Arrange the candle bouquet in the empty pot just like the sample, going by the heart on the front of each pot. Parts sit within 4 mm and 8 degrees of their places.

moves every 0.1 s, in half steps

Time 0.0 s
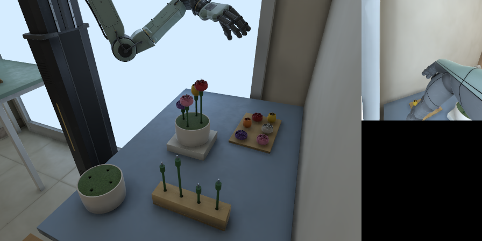C532 R556552495561578483525461411115t519487648i527625649m505626650r484626645e438564505

hold
Rm500498500
Ri497500500m500477498r500488501
Ri495500500m501448482r500451492
Ri493500499m502436455r502430465
Rm502454450r503440438
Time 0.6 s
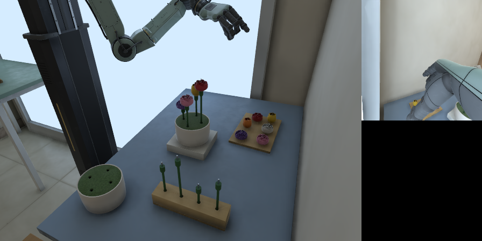C532 R556552495561578483525461411087t519487648i521622649m506563618r484563624e438564505

Rm502480464r504472445
Rm501495486
Rm500498492r500500491
Ri500501500m500500494
R497492492t500503501i500497500
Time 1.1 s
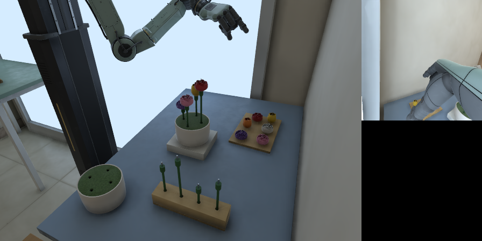C532 R556552495561578483525461411081t520487647i520621650m508553590r487548580e438564505

R488480482500502500500t500507501i500494500
R476474460501506502500t500510501i500491500
R462474436502512503500t500511500i500490500
R451478419504518505500t500510500i500490500
R449484413507520505500t500510500i500489500
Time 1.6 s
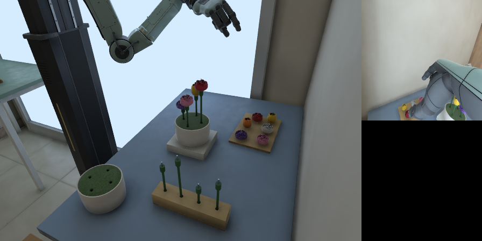C532 R546546479557580480517464408058t520502649i520606650m508553589r487548580e437564502

R449490410507524505500t500511500i500489500
R448494409505526506500t500511500i500489500
R447496411507528505500t500511500i500490500
R447500411507530505500t500510500i500489500
R448502409507532505500t500510500i500489500
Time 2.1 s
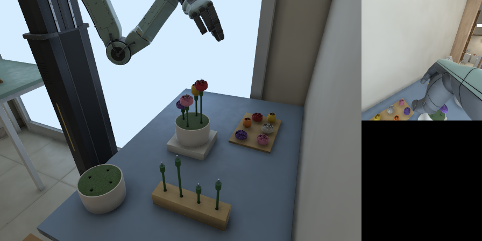C532 R530545453547584472495472404033t520518649i520589650m508553589r487548580e436564498

R448504409509532505500t499510500i500489500
R449508410509532505500t500510500i500495500
R449510410508534504500t500510500i500495500
R450512412510534503500t500501499i500495499r500500499
R451514413510534503500t501510498i502485497m500500497r500500497
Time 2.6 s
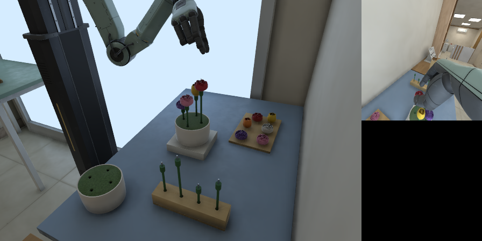C532 R515548428536588469466481408017t519530648i520578650m508553589r487548580e440563491

R451516413510534503500t500501500i500499500m500499500r500501500
R450520412510532503500t500502501m500500501r500500501
R450524412508532501500t500501500i500502500r500500501
R450528412510532500500t501511497i502490497m500500497r500500497
R450532412510532500500t500501500i500502500m500499500r499500500
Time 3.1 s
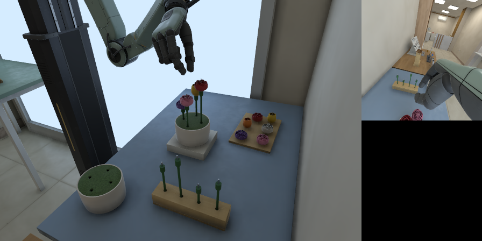C532 R501555404526592469440490421004t520539647i522570648m508553588r487549578e443562482

R451536413509530498500m500500501r500500501
R453542415509528498500
R452548418507528499500i499503501
R455554424506526498500
R460562430505522496500
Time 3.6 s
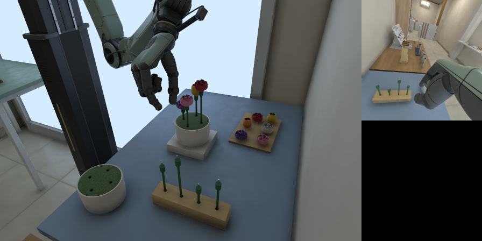C532 R487568381520594471422498438012t520534649i521579650m508553590r487548580e443559472

R465568441503518498500
R473572450502516499500
R480564462502512499500
R488548479
R494528489
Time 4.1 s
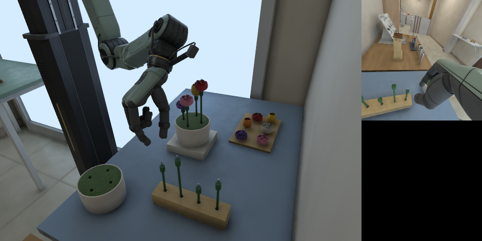C532 R481585371518594471416500446012t520534649i521579650m508553590r487548580e440559468

hold
hold
R501500502
hold
R502502496
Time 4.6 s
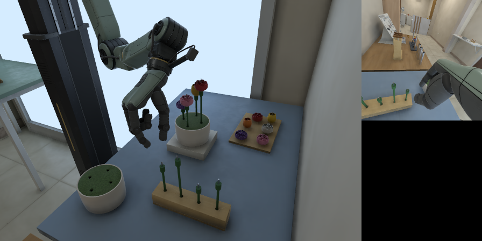C532 R481585370518594471416500446012t520534649i521579650m508553590r487548580e440559468

R506506485
R513512474
R519526462
R519540459
R513546474
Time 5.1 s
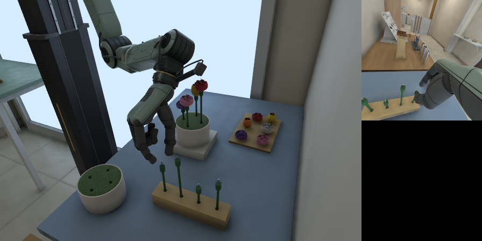C532 R485592362518594471416500446012t520534649i521579650m508553590r487548580e443557463

R505544491
R499534498
R498524501
R500512500
hold
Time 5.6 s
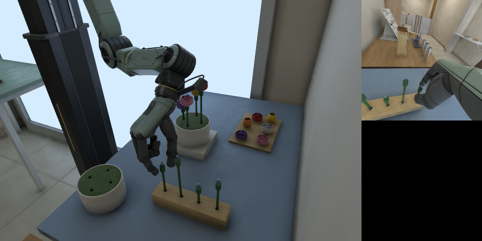C532 R485599361518594471416500446012t520534649i521579650m508553590r487548580e443557463

hold
Rt500501500
Rt500504500i500496500
Rt500505500i501495500
Rt500505500i501495500
Rt500504500i501495500
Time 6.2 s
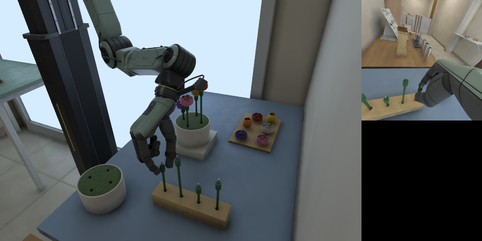C532 R485599361518594471416500446005t520539649i521574650m508553590r487548580e443557463

Rt500504500i500495500
Rt499504500i500495500
Rt499500500i500499500
Rt500505498i501495498m500500499r500500499
Rt502510496i502490496m500499496r500500496
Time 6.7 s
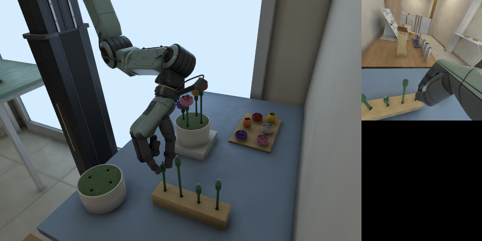C532 R485599361518594471416500446001t519541648i522570650m508553589r487548579e443557463

Rt502513496i502488496
R500490500m500500496r500500496
R500476500m500500496r500500497
R500462500t501511497m500500496r500500497
R500452500m500500496r500500497
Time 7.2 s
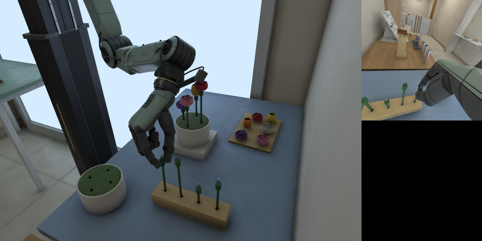C532 R485593361519594471416500446000t520542648i522570650m508552582r487549573e443556463

R493446501m500500496r500501497
R480444501
R456448499501502502500m500500496r500501497
R429458498501504502500
R412472499500504500500
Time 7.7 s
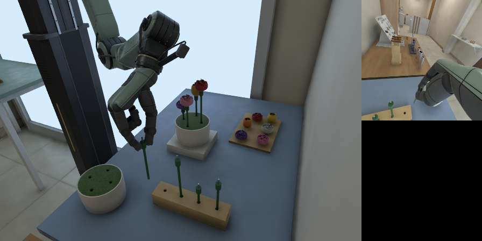C532 R473580361518594471415500448000t519542648i522570650m508553577r487550569e441557462

R405482499500504500500m500502498r500501498
R403490498500506503500
R403496498500506503500
R408500499
R412504499500504500500
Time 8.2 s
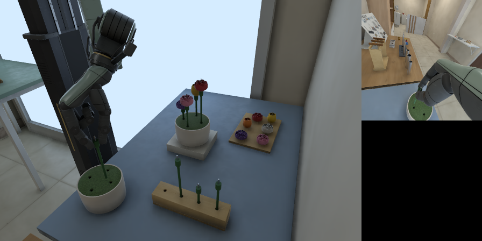C532 R446578361516594471413500451001t519542648i522570650m508555575r487551567e429561467

R428506499
R452506500
R474504500
R492500499
hold
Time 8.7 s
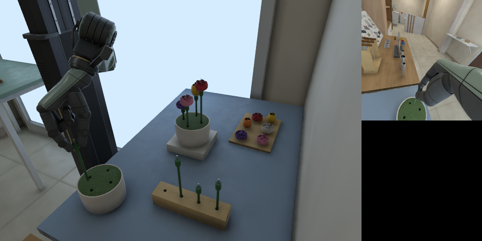C532 R437579361516594470412500452001t519542648i522570650m508555575r487551567e425562469

hold
R507508489498500501500
R511516481497500500500
R509522485
R504526492
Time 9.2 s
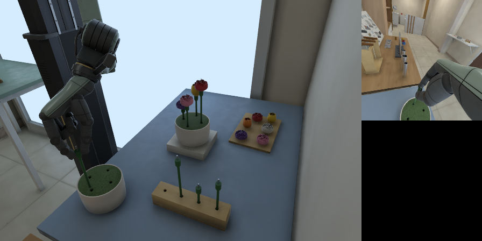C532 R439583358516594469412499452001t519542648i522570650m508555575r487551567e425562468

R502526499
R498524501t502511497r499501500
R498530501
R500538500
R500536500
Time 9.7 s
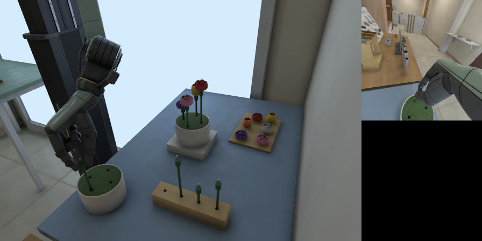C532 R438592357516594469412499452001t520543648i522570650m508555575r486552567e424563470

R500526500
R500514503
hold
R500500500
hold
hold
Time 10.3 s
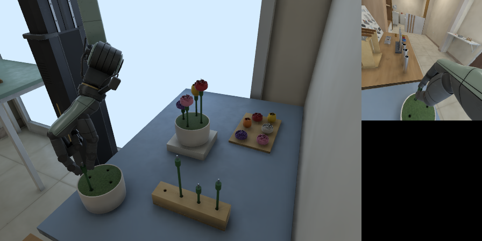C532 R438594358516594469412499452001t520543648i522570650m508555575r486552567e424563471

hold
R500502500t501506498i501494498
Rt501500500i500499500
Rt500499500i500501500
R500500500
Rt500499500i500501500
R500498500t500499500i500501500
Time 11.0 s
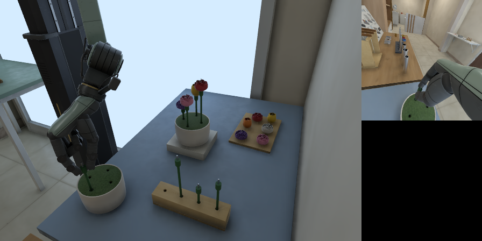C532 R438594358516594469412499452004t520541649i522572650m508555575r486552567e424563471

R500486500t500495500i499505500m500500501r500500501
R503470500t500494500i499507500m500501504r500498505
R513462500i499505500m500499506r501497508
R525460503500498500500m500498509r501497508
R554462503499492498500m500499505r500499506
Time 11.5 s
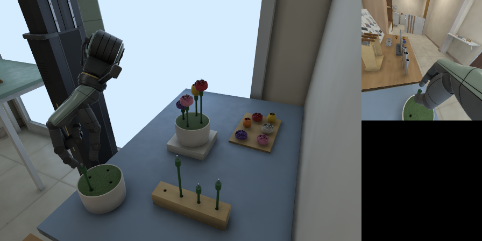C532 R441586358516594469413499451012t520535649i521578650m508553582r487549575e426562469

R578466505499486498500r500500504
R592470506499482498500m500500503r500500503
R599474506499478498500m500500503
R602478506498476497500
R600482507498476497500m500500502
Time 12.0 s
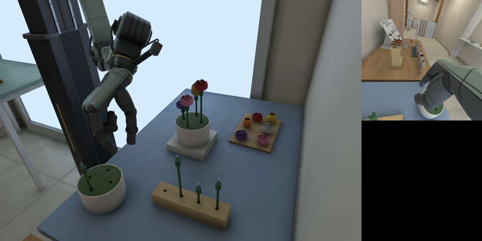C532 R467578359523593471423499437012t520534649i521578650m508553587r487548579e433560466

R597486507498480497500
R589490506500484497500m500500502
R568496505m500500502
R544502504499498498500
R520502502
